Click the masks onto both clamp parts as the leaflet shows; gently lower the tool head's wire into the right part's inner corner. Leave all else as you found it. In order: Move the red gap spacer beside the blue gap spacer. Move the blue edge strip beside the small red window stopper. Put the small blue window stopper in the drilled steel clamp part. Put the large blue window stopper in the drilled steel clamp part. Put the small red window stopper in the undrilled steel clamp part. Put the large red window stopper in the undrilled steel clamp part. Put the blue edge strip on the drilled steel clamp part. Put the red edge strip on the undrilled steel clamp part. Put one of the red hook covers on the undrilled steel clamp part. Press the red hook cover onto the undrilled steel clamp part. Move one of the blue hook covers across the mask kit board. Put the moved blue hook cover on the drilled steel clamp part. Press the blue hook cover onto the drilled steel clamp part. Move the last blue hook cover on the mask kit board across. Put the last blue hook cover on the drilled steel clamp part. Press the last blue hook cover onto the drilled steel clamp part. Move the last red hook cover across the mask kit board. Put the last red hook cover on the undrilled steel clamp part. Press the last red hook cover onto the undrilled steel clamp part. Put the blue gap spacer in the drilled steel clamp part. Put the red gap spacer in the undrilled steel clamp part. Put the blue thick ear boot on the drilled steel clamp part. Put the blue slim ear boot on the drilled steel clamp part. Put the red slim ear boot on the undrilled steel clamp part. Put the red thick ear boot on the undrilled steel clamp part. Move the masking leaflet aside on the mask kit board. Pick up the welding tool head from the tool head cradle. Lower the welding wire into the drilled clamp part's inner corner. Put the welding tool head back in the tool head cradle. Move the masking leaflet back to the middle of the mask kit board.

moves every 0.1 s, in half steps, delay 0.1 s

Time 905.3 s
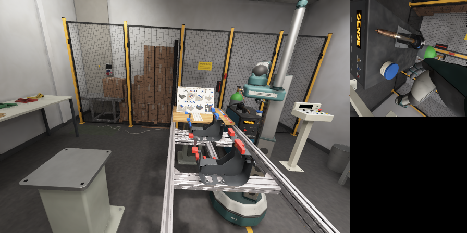C520 R779598708580558515466524591066t515506624i521587625m504587625e721486631

B462498546
B457498553
B453498557
R500500500 B449497562
B446496567
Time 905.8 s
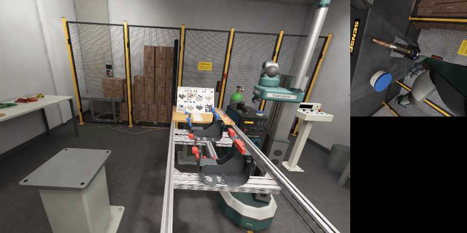C520 R770598715576558529449524583066t515506624i521587625m504587625e727486629

B442496570
B439496572
R500500502 B436495576
B434495580
B433495581
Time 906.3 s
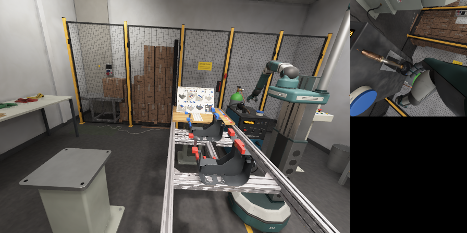C520 R753598723564559549428524565066t515506624i521587625m504587625e737486628

B432495582
B431494584
B430494585
B430494584
B430494583
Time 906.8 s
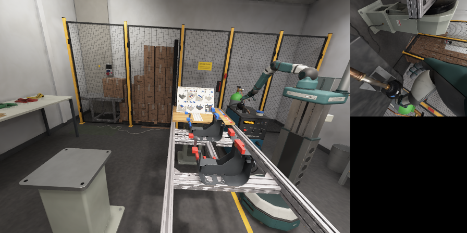C520 R734597725546559567411524539066t515506624i521587625m504587625e748486631

B431494583
B433494581
B434494579
B436495576
B438495573
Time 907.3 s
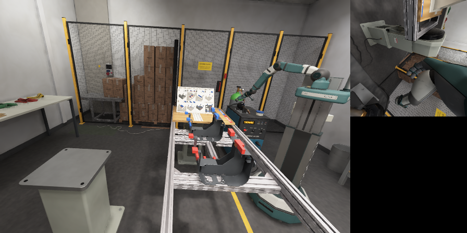C520 R714598722523559578403524510066t515506624i521587625m504587625e757486636

B441495571
B444496567
B448496561
B451496558
R500500500 B455497552
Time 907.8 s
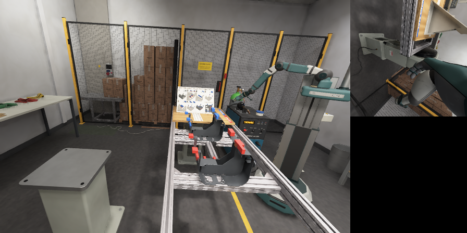C520 R699598714501559581404524484066t515506624i521587625m504587625e763486642

B460497545
B464498540
B469498533
R500500500 B474498527
B479499521
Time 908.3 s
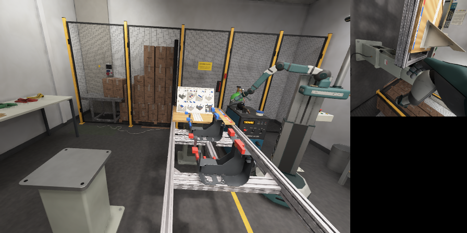C520 R691598708488559580408524469066t515506624i521587625m504587625e766486646

R500500500 B484499514
R500500502 B489499509
B495499505
B499499497
B501499485
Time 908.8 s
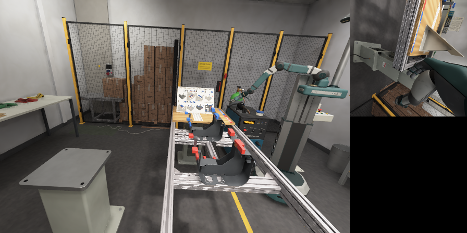C520 R690598708484559580410524465066t515506624i521587625m504587625e767486650

B501499470
R502500502500500500500 B500499456
R503500504 B500499444
B500499434
B500499430
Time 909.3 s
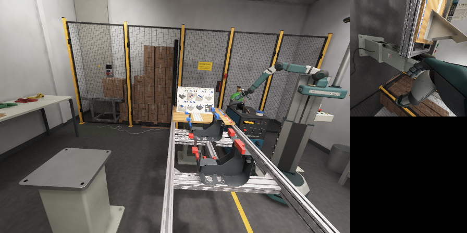C520 R703598727495558581406524477066t515506624i521587625m504587625e772486659

B499499430
B499499434
B499499441
B499499453
B499499467
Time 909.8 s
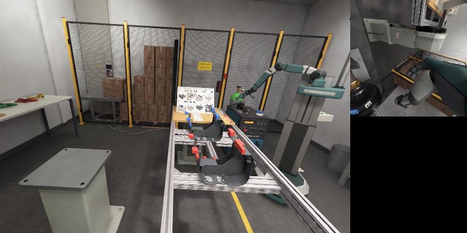C520 R736598760516558579403524502066t515506624i521587625m504587625e786486677

R499500498 B499499482
hold
R499500498
hold
hold
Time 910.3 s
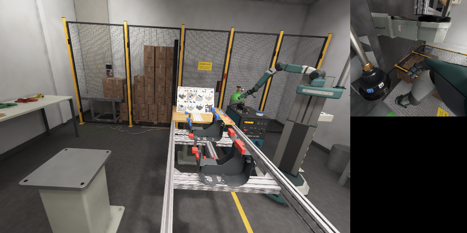C520 R742598764520558579403524507066t515506624i521587625m504587625e788486679

R500502500 B500500500
R504514499
R509528499
R513542498500502500500
R516552499
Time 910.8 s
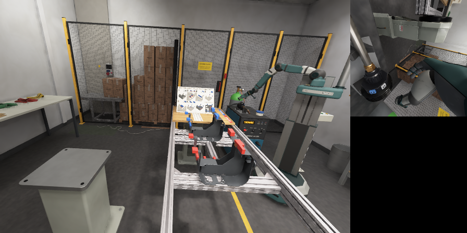C520 R743601764520558579403524507066t515506624i521587625m504587625e788489680

R516558499501502502500
R515558497501502502500
R515558497500502500500
R516558499500502500500
R516560499500502500500
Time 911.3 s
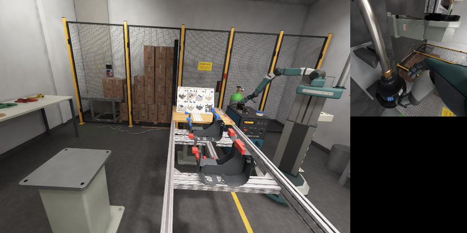C520 R748616764522558578403524509066t515506624i521587625m504587625e788501682

R513556498500502500500
R511548498500502500500
R509538499
R504524499
R502514499
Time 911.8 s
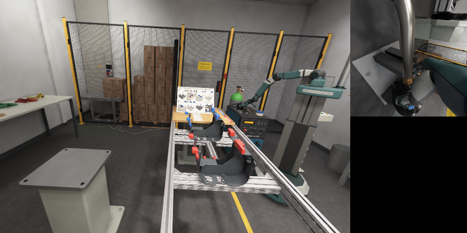C520 R751630764523558578404524511066t515506624i521587625m504587625e790516681

R502506499
hold
hold
hold
Rt500513500i500488500m500488500
hold
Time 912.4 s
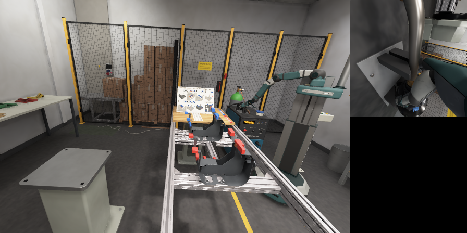C520 R752632764523558578404524511066t515506624i521587625m504587625e790516681

Rt500513500i500488500m500488500
R500500500t500510500i500488500m500488500
Rt500509500i500488500m500500499
Rt500509500i500492500m500501499
Rt500497500i500494500
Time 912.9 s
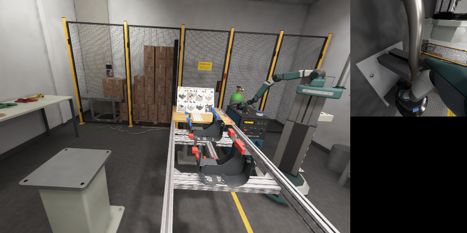C520 R751632764523558578404524511034t515522625i521567626m504575626e790517681

Rt501511497i500493498m500491499
Rt502525492i499484494m500485497
Rt504537485i499478490m500483496
hold
Rt503534486i499482493m501483495
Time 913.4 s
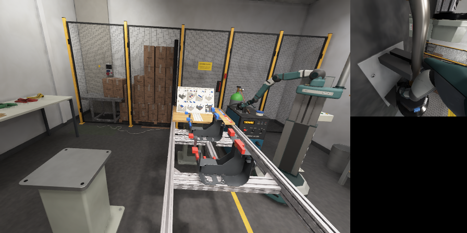C520 R752633764523559578404524511010t518537621i521552621m504572625e791517681

Rt500520491i499489496m501485496
Rt500520490i499487495m500486495
R501492502t500519491m500487496
R501488502t500516493i499489496
R503484501t499510496i497493498m500490497
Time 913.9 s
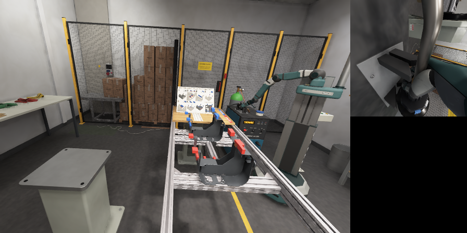C520 R751632764523559578404524510002t519542620i523551622m505567625e790517681

R503482501t498505499i498497500m499491498
R506478501504500502500t497501500i499499500m499492498
R506474501508498502500t497498501i500500501m499493498
R507468503511498502500t497496501i500501500
R508466502516496501500t496495502i500502501
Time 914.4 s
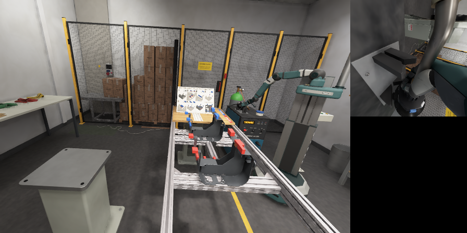C520 R750627763522557579403524510007t520541621i521554625m505572628e789512682

R511460502517496500500t495494502i500501500m499490496
R513452501517496500500t495494502
R514450503518496502500i499499500m499488496
R515454504518498502500t497497501
R516458506516498501500t499501500
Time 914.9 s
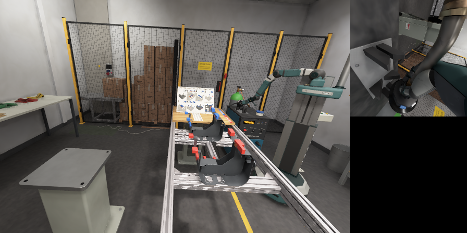C520 R749618762519549585403523508024t518531624i523562627m504577629e789505682

R517460507516500501500m500487496
R521472505t497507499i498488497
R517502503t498502500i500501499m500497500
hold
R504506502502500499500
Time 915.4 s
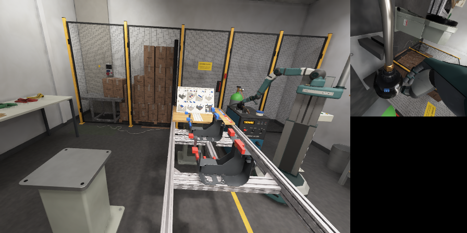C520 R751612764518543589403522509015t516532625i521560626m504563625e789501682

R504500499
hold
hold
hold
hold
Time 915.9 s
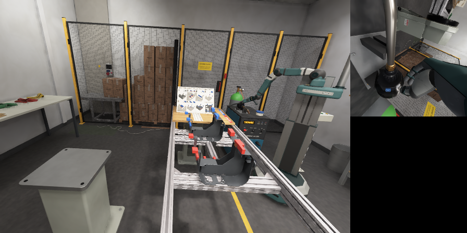C520 R752612764518542589403522509016t516532625i521562626m504563626e790501682

hold
hold
hold
hold
hold
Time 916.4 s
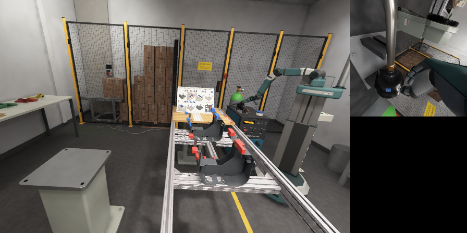C520 R752612764518542589403522509016t516532625i521562626m504563626e790501682

hold
Rt499492500i500508500m500507500
Rt499480500i500520500m500519500
Rt500476500i500524500m500520500
Rm500518500
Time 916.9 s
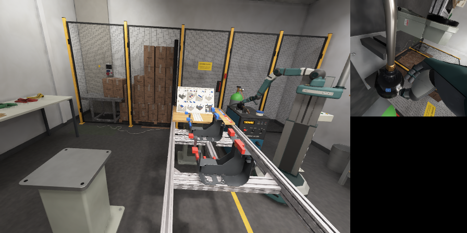C520 R752612764518542589403522509039t515520625i521574626m504574626e790501682

hold
hold
hold
hold
R498500501498500501500
R494506502493502500500
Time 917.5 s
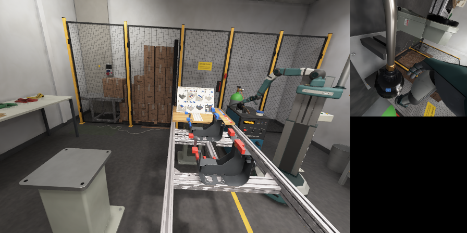C520 R752612764518542589403522509066t515506625i521587626m504587626e790501682

R491514504486504500500
R486524505477506499500
R485530506476506500500
R492538503481506501500
R501542502490504500500
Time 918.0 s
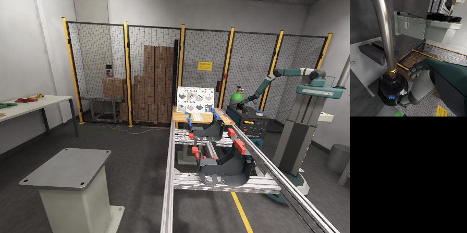C520 R749618765521556580403523510066t515506625i521587626m504587626e789505682

R507546500494502499500
R509544499498502501500
R506538498
R506530498
R504520499500500500500
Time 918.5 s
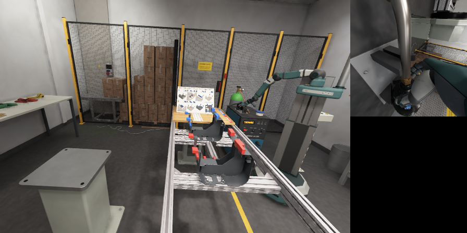C520 R751630765523559578403524511066t515506625i521587626m504587626e790516682

R502512499
hold
R500500500
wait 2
Rt500508500i500493500m500492500
Rt500511500i500490500m500488500
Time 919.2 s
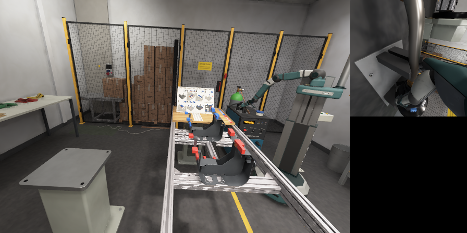C520 R752632765523558578404524511064t515507625i521586626m504586626e791517681

Rt500511500i500490500m500488500
Rt500510500i500488500m500487500
Rt500510500i500487500m500487500
Rt500510499i500487499m500500499
Rt500510500i500493500
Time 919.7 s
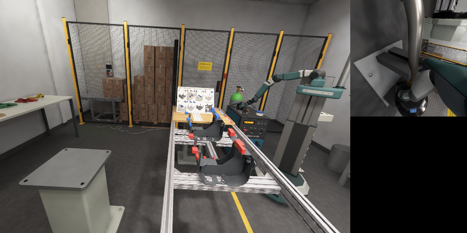C520 R751632765523558578404524511033t516522625i521567626m504573627e791517681

Rt500508498i500494498m500492497
Rt501520494i499488496m501485497
Rt502532487i499479491m501479494
Rt502534486i499480492
Rt502534486i499484493m500479493
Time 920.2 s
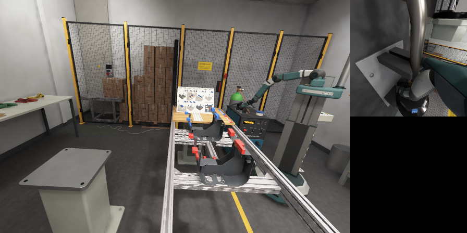C520 R751633765524559577404524511010t518535622i521552621m505569625e791518681

Rt500520491i499490496m500484495
hold
Rt499516493i499490497
Rt499513495i500492498m500486495
Rt498507498i500496499m500488496
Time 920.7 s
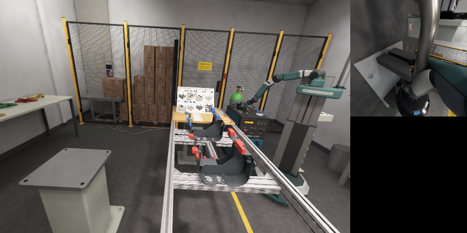C520 R751632764523559577404524511002t519540621i520550622m505565626e790518681

Rt498511496i500494498m500486495
Rt500522490i499488494m500483493
hold
Ri501487494m500482493
hold
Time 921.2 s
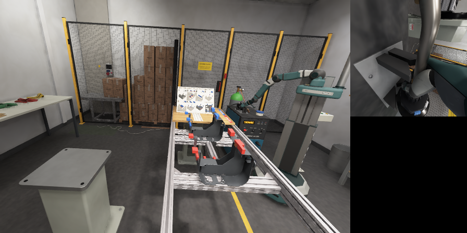C520 R751632764523559577404524511002t518541621i518550622m504565627e790518681

Rt500521491
Rt500520492i502488495
Rt500517493i501489496
Rt500516494i501490496m500483493
Rt499511496i499493497m500485494
R508492502t498508497i500494498
R509488503t498506498i499496499m501487495
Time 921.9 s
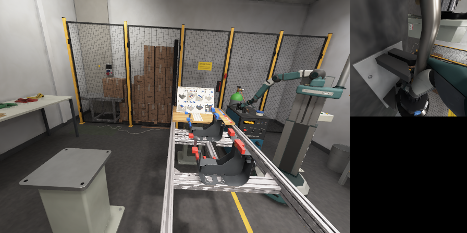C520 R750632764523559577404524510002t519540622i521550623m504565627e790517681

R508486504503500501500t498504499i500498499
R509482503506500501500t498503499m500487495
R509480503t497502499i500499499m499488495
R509480503508500502500
R512478504510498500500t496503499i500497499m499485494
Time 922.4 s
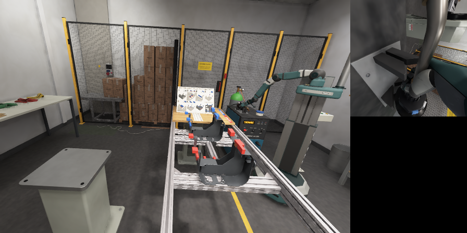C520 R750630764523558578403524510004t520540622i521551624m505567629e790515681

R513472501511498502500t496505499i500496499
R514472503511498502500t496507498i499493498m500482493
R516478506511500502500t496506498i499494497
R517480507511500502500t496503499i499495498m500482492
R520482508511500502500t495501500i500496499
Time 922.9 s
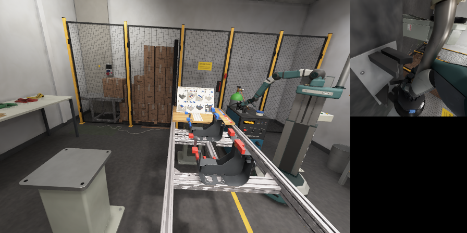C520 R749626763521555581403524509004t520541622i521551624m505569630e789511681

Rt495500500i500497499m499482493
hold
Rt495499500m499483493
Rt495498501i500498499
R519490506
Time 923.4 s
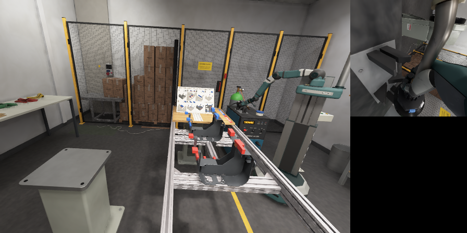C520 R749624764520554582403524509006t520540622i521552624m505570630e789510682

R519484506510500500500t495501500i500496498m499482492
R517478507513500501500
R517472507514500503500
R519466506517500503500t496502499m499480492
R519462506517500503500t496503499i499495498m499479492
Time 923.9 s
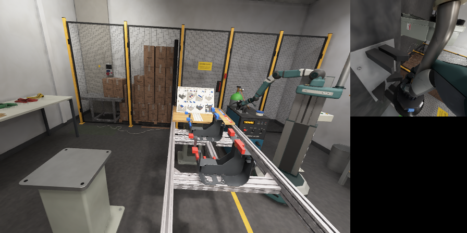C520 R749622763520551584403524508007t520540623i521552624m505571630e789508682

R519464506516500501500t496504499m499478491
R517464507516500501500t496505499i499494498
R517466507514500503500t496506498m500478491
R517470507514500503500t495505498
R517476507t495504499i499495498
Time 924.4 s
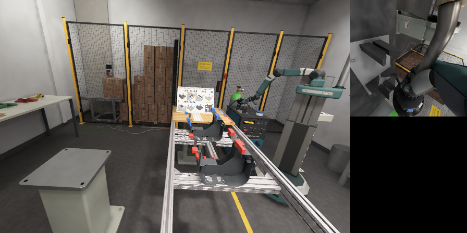C520 R749614764518546587403523508006t520540622i521551624m506571630e789501682

R516484506t495503499i499496498m498479491
Ri499497499m498479492
Rt495502499
hold
Ri500498499
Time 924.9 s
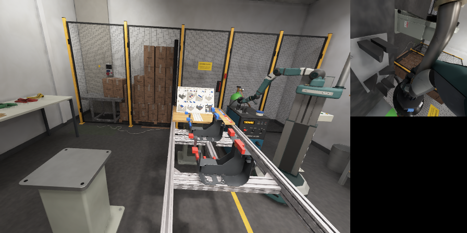C520 R750612764518546587403523508007t519540622i521552624m506571630e789500682

hold
Rt496504499i500497498
Rt496505499i500496499m499478491
Rt496506498i499495498m499477490
R515488504t496507498
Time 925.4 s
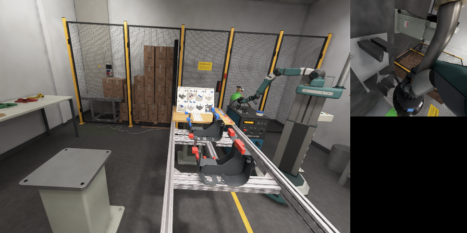C520 R750612764518546587403523508006t520540622i521552624m506571630e789500682

R521474505509502503500t495505498i499496498
R529456504511504505500t495504499i500497499m498478491
R538438505512506506500
R546426507513508508500
R552418508514510510500t495503499i499497499
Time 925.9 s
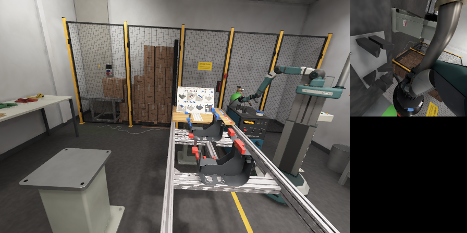C520 R753604763519546587403521510006t520540622i521552624m505572630e791489682

R553418507513510508500
R552418508513510508500t495502499i499498499m499479491
R553418510513510508500m499479492
R556418510513510508500
R556420510513510508500t495504499i500496499m499477491
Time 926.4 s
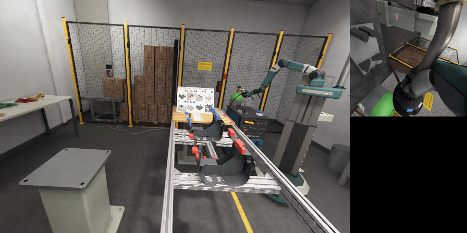C520 R760586763522546586403516517007t520540622i521552624m505572630e795475680

R555422509515510507500t495506498i500495498m499476490
R555424509515510507500
R548434510513508505500
R543450509513506505500
R535470508
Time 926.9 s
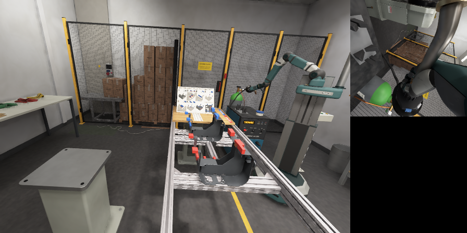C520 R769567763525546585403510523006t520540622i522552624m504572630e802458675

R527484508t494505499i499496499
hold
hold
hold
Rt493502500i499498499m500479492 B500500501
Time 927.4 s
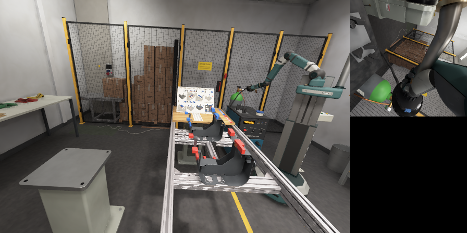C520 R770566763526546585403509524006t520540622i521552625m504572630e802458675

Rt493501500i499499499 B500500507
Rt493500500m500480492 B500500518
Rt493500500 B500500531
R519492504 B500500542
R517494504t493502499 B500500551
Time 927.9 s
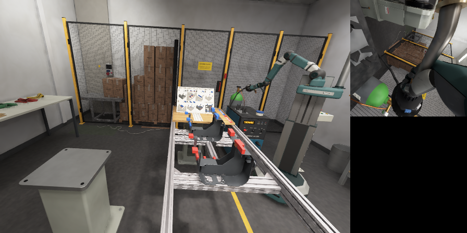C520 R761566759520545587402509518007t521539623i521552624m505570630e798458671

R514492504513502499500t493504499i500499500m499480492 B500500559
Rt493506498 B500500567
Rt492508497m500480491 B500500573
Rt490510496i500501500m501481492 B500500577
Rt488509497i500502501m501483493 B500500578
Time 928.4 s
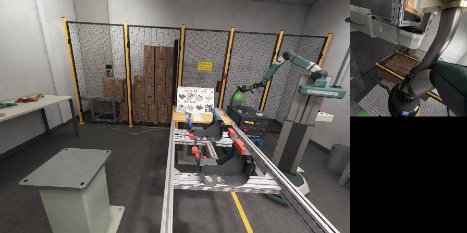C520 R730566735499545589400508495009t524535624i521550624m504568629e786458659

R509490504515500502500t488510497 B500500579
R509490502517500503500t488512496i499501501 B500500579
R509492503t487512496 B500500576
Rt488511496i499502500 B500500571
R508492506514500504500t488510496m500484493 B500500565
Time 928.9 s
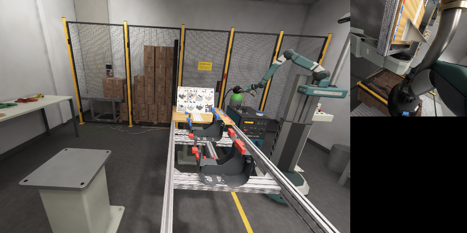C520 R704566702475543587405507469010t523534624i521550624m505568629e778459644

Rt488509497 B500500557
Rt488510496 B500500548
Rt488515495i500499500m500482493 B500500538
R507490507t488516494i500498500m500481492 B500500527
Rt488517494 B500500515
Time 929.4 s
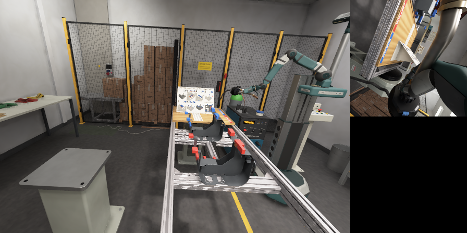C520 R690566671457542580414508449010t523534624i521551624m505568629e774459630

R507490507t487516494 B501500505
Rt487515494i499501500m500482492 B503500498
Rt487514495 B507500494
Rt488513495m500483493 B511500491
B515500489
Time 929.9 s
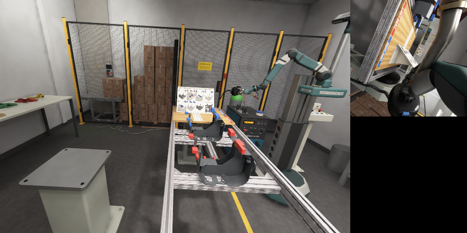C520 R689566669457542580414508449010t523534624i521551624m505567629e774459627

R504492499509500508500t487514495 B520500486
B524499483
Rt487516494m500482492 B527499479
R508490503 B531499478
B535499477
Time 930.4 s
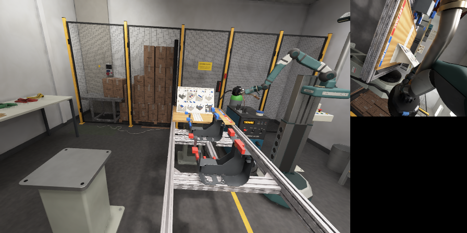C520 R692566666462542582411508455010t523534624i521551624m505567629e774459619

Ri500499500 B539499473
B542499470
R506490502510500507500 B546499468
B549498465
Rt487515494i500501500 B552498462
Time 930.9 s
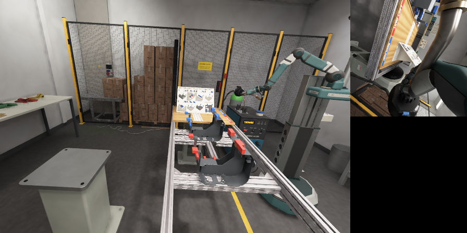C520 R696566660471542586407508465010t523534624i521550624m505567629e772459604

B555498462
Rt488514495m500483493 B558498460
Rt487515494m500482492 B560497457
R506492503t487516494i499499500 B563497455
Rt487517494 B565497455
